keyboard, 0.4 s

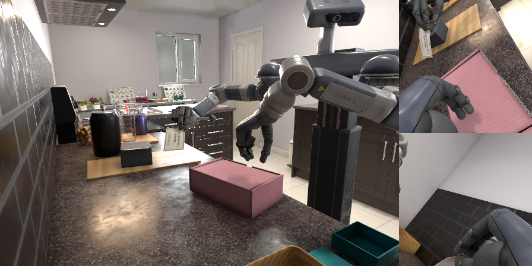R -60 173 861, -12 47 -87, -7 -88 -47, 0, tips 15 40 124, 23 51 125, 6 53 125, -10 42 57, -22 41 52. L 147 210 643, 3 100 -3, 68 -4 -73, 26, tips 15 -26 124, 23 -67 125, 6 -67 125, -10 -40 66, -21 -39 60. Base. Camera 350, 0 22 98, 100 2 0

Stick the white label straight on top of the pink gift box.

R> d45 r3 s18 q27
